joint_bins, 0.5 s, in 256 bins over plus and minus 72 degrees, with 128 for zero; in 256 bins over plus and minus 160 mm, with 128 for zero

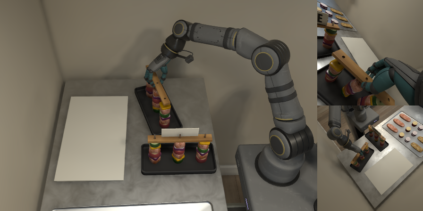R joints 67 32 27 77 23 61 -71, 459 -295 158, -3 7 -100, 95 30 -1, 18, tips 14 24 104, 20 54 105, 5 55 104. Torso joints 532. Base. Camera 492 614 1055, -3 -66 -75, -100 3 1

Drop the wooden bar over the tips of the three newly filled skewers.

129 130 128 132 129 123 125 10 128 128 128 128 128 128 128 128 128 128 128 128 128
